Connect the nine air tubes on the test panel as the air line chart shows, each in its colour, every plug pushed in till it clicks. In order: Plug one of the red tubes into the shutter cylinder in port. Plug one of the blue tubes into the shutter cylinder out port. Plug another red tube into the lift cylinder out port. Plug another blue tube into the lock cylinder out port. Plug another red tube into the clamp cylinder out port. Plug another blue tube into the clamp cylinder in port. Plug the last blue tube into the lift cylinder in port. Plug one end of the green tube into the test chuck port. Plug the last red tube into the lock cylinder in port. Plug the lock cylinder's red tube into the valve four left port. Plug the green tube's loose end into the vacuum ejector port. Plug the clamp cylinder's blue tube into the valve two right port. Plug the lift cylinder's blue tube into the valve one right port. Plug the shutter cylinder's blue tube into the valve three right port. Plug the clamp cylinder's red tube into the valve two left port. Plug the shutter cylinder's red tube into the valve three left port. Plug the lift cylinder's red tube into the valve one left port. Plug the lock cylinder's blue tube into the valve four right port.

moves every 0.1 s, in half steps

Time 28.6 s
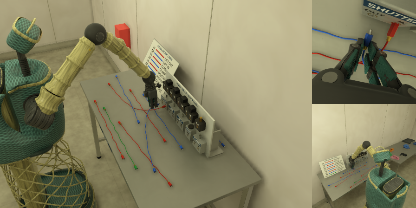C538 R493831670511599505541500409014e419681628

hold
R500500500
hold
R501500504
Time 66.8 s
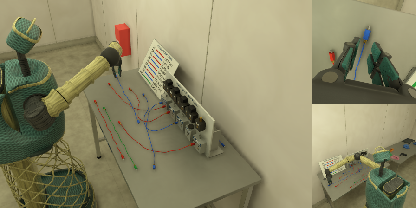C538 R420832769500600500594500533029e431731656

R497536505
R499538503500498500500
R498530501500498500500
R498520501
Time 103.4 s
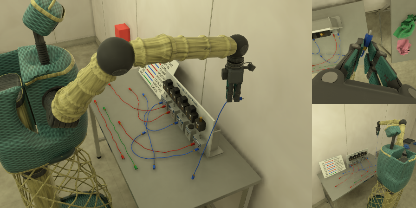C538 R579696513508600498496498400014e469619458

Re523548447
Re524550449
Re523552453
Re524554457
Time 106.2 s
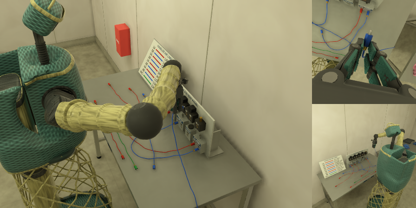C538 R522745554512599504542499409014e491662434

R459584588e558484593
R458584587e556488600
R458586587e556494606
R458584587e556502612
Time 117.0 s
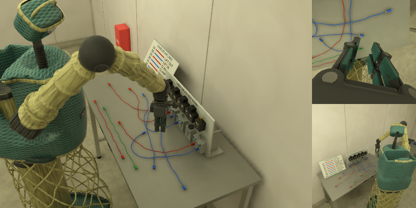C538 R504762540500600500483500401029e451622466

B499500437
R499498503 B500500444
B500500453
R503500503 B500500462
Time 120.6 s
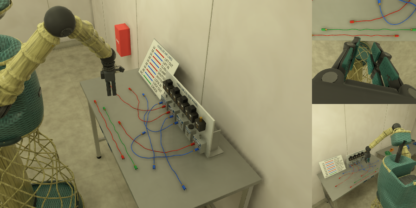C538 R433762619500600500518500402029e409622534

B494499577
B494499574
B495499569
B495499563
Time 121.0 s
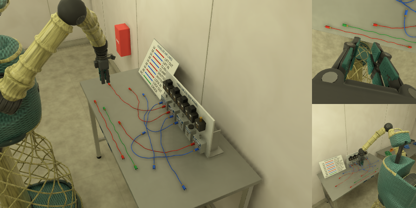C538 R418762648500600500539500408029e414622560

B496499557
R499500498 B497499549
B497500541
R501500497 B498500532
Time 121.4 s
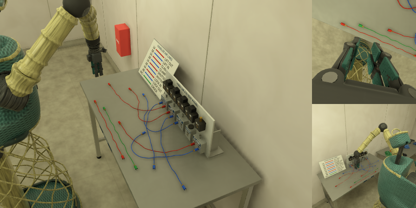C538 R405762666500600500553500415029e414622579

B499500522
B499500512
R501500497
hold
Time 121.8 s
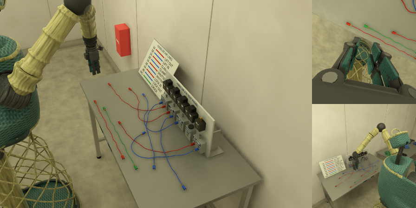C538 R401762670500600500556500417029e414622584

hold
hold
hold
hold
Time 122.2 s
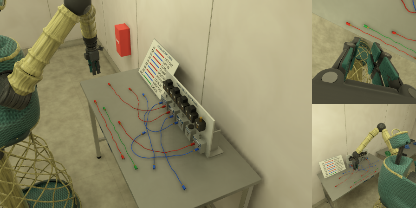C538 R401762670500600500556500417029e414622583

R500498500
hold
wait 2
R500502500
R500510500e500512500
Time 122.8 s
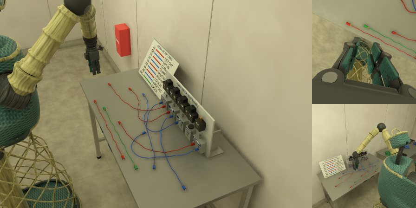C538 R401762670500600500556500417029e414622583

R500524500e500524500
R498536501e500536500
R500544500e499542503
R500554500e500546506
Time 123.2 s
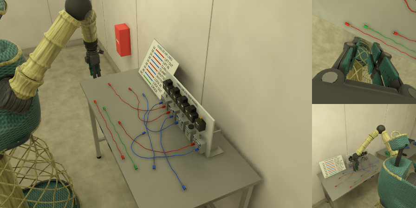C538 R401770670500600500556500417029e414629584

R500548500e501544504
R498542501e500540500
R498538501e499540498
R498540501e500542500
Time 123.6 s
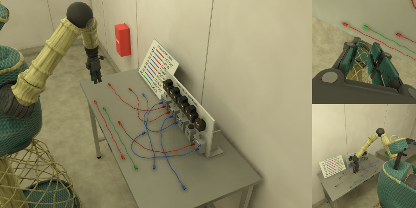C538 R401779670500600500556500417029e414639584

R500542500e500542500
R500542500e500542500
R500540500e500540500
R500540500e500540500
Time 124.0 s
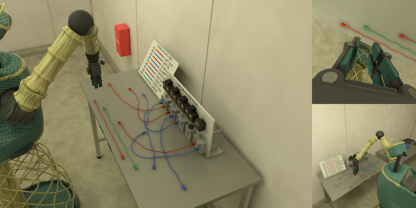C538 R401789670500600500556500417029e414648584

R500538500e499540498
R500538500e499540498
R500540500e500540500
R498540501e500540500
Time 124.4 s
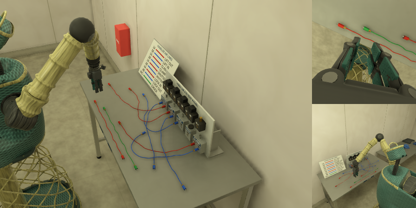C538 R401798670500600500556500417029e414656584

R498538501e499540498
R500530500e500538492
R500516500e500524492
hold
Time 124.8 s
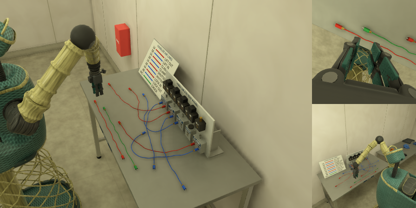C538 R401804670500600500556500417029e414664583

hold
hold
hold
hold
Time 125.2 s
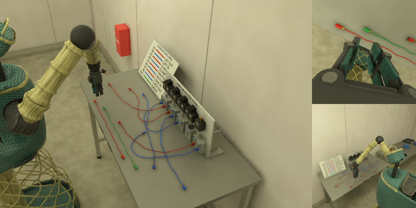C538 R401804670500600500556500417029e414664583

R511504476500510500500
R526508450500522500500
R542512420500536500500e501480449
R553518395500544500500e501480437
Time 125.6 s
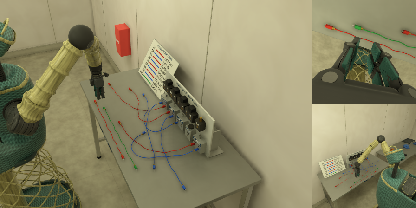C538 R406806660500600500543500410029e413661577

R559520387500548500500e496476434
R558520385500550500500e493478437
R560518385498550501500e492480440
R560518385498550501500e493484444
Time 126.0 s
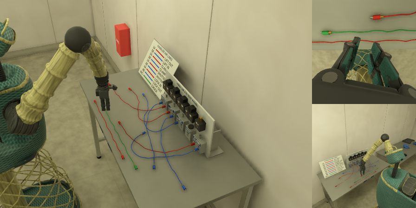C538 R418810639500600501512501401029e413657562

R560520385497552499500e493486445
R560520385497550499500e493488450
R560520385497550499500e495492451
R561518387499550498500
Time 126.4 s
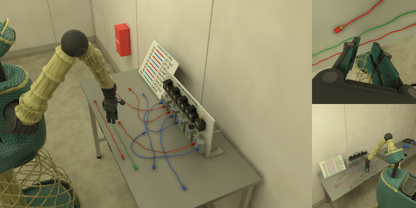C538 R431814614499600500474500403029e413655549

R562520384499550498500
R562518384498550501500e504500453
R560518385498552501500e507506450
R562520384497552499500e508508453
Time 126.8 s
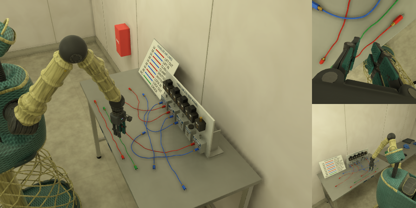C538 R444818589499600501440500420029e414656537

R561520387497548499500e509512455
R561520387497546499500e511514455
R555524395497540499500e513518460
R549526409497532499500e516520466
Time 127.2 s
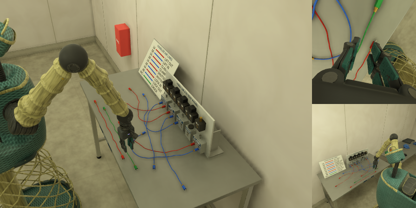C538 R457823564499600501416500447029e417659524

R540528427497520499500e521524473
R531528444497508499500e521522481
R522524462e518520490
R516516476e513514494
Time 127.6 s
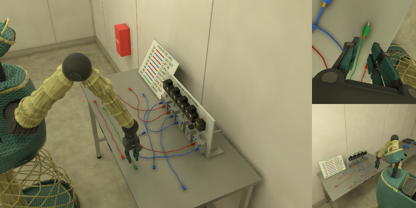C538 R465829549499600501409500458029e421665518

R507508487
hold
hold
hold
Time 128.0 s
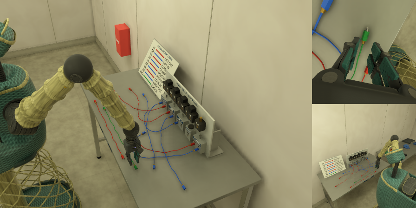C538 R467831547500600500409500457029e422665517

hold
R501512502
R503524501
R505532503
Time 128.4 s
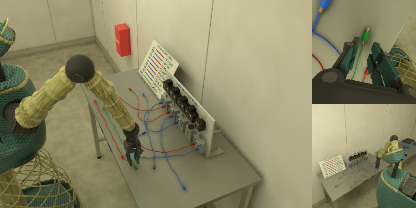C538 R467833547500600500410500457029e424667519

R505532503
R501526502
R498516501
R500506500
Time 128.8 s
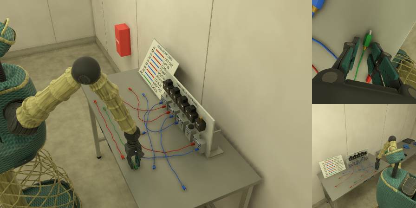C538 R468839548500600500410500457029e428671522

R500502500
hold
hold
R498500501500500500471
hold
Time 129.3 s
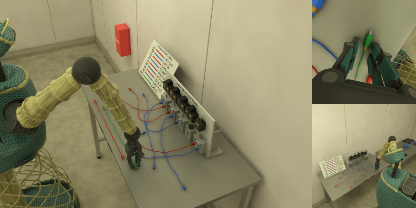C538 R468839547500600500410500457029e428671522

hold
hold
R501496502
R506476505500498500500e485488486
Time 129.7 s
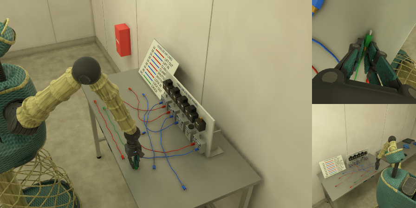C538 R468839548500600500410500457014e428671522

R511454509499492498500e473478475
R522438516497474499500
R532438521496454499500
R546452532495442497500
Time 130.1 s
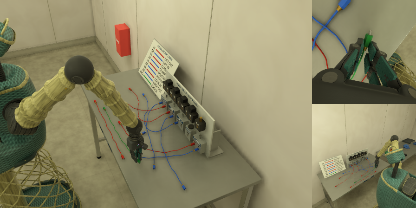C538 R472828551501600499419500441013e422667515

R556468537497440497500e507518470
R561480540497440497500e518530471
R561488542499440496500e526534477
R562492543498440494500e530538482
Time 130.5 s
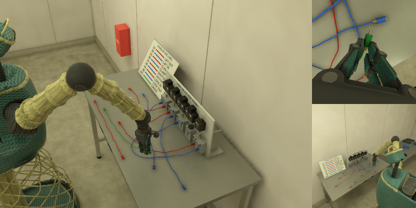C538 R485823559504600498454500411014e426672510

R564494545498440494500e531542484
R564498545498440494500e533546485
R566500544500442494500
R571504547503442495500
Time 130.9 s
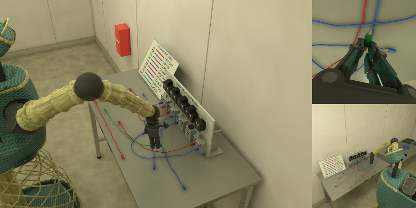C538 R499822569508600499497499400014e433682507

R577508551503444495500
R581514550501454496500e546562513
R581520550501466496500e545562524
R574524542501478496500e541554529
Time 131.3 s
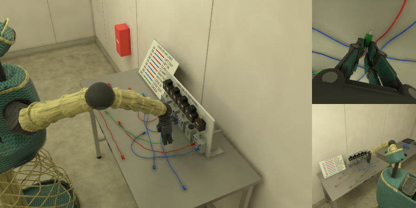C538 R514824578509600502529499404014e443695510

R564524537503486495500
R549518531503490497500
R539514523501492497500
R528510516
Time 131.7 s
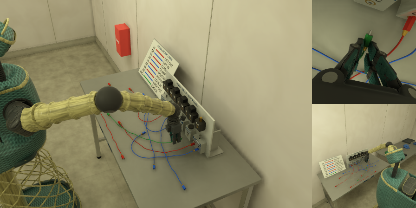C538 R528829586510599504540500409014e449704516

R521506512501498497500
R508504506
R501500502500500500500
R498498501
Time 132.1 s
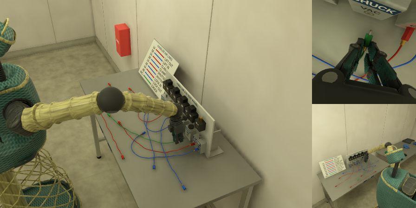C538 R531830587511599505541500409014e450705518

hold
hold
hold
R505498515500498500500
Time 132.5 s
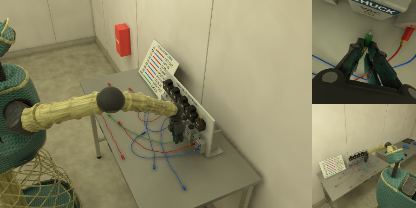C538 R531830587511599505541500409014e450705518

R512498526500496500500
R516500524
R516500516
R514498510
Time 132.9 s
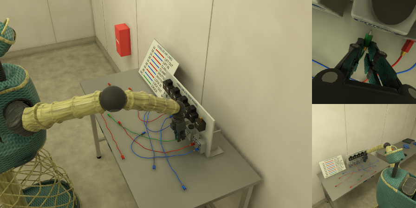C538 R535830592511599505543500410014e452707522

R511498507e503510503
R508496506e503508501
R508496506e503506503
R511494507
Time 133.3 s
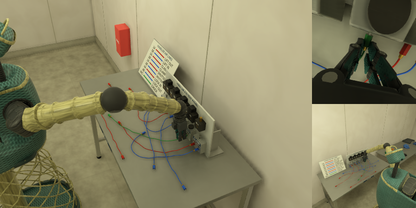C538 R536830593510599505543500410013e453709523

R513492507
R515492508
R518492509
R518494509
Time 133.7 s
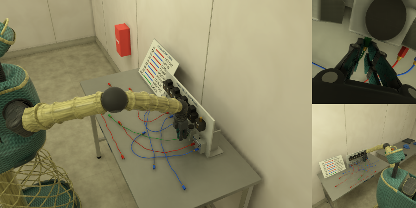C538 R538830594509600504543500410014e453710525

hold
R505496503
R497498499
hold
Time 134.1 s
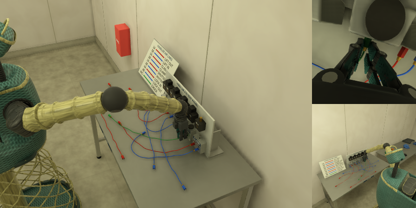C538 R538830594510599505543500410013e453709524

hold
R496496501
hold
R496496501499500498515
hold
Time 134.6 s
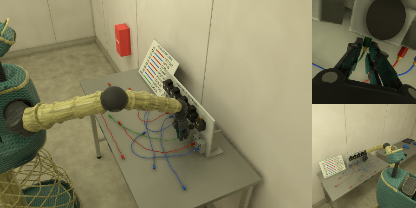C538 R537829594511599505543500410026e453709524

R498498501
hold
R492488496
R479466492
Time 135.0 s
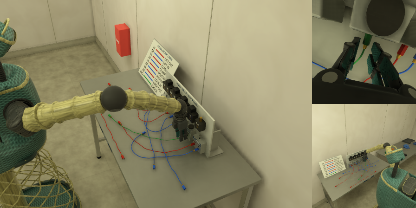C538 R536828593511599505543500410029e452708524

R451450497500492500500
R415448510501480502500e467452456
R391460528499472503500e470454463
R385478547497466503500e476462484
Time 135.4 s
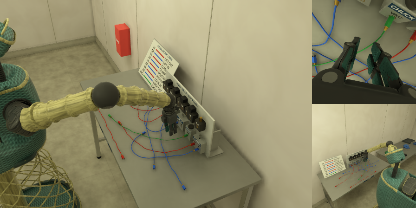C538 R518818596510599506556499417029e446698516

R388492562497464505500e486470509
R391500574497464505500e493478523
R392504578497462503500e496482533
R392506578497462503500e498484540
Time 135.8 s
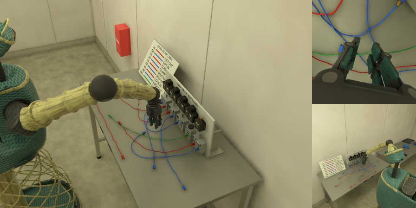C538 R494819611507600506577499436029e443692520

R393506580499464504500e500486546
R395504581499464504500e500488552
R395506581497464503500e500490559
R395506579497464503500e501492563
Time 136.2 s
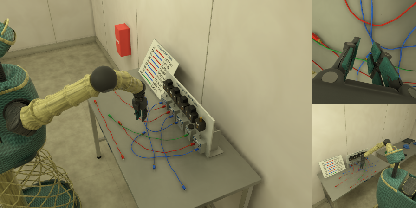C538 R472820628503600506591499459029e443688532

R395506579499464503500e499492565
R395504579499462503500e497492570
R395504579499462503500e495496577
R395506579498464501500e494498580
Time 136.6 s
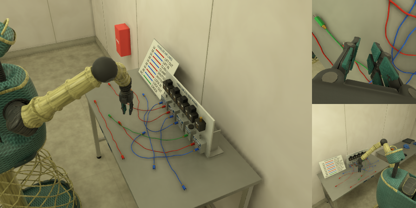C538 R449821645501600504599499485029e442686548

R397506578498464501500e492500582
R395506579497464503500e490502587
R397506578496464501500e486504588
R397506578498464501500e482508589
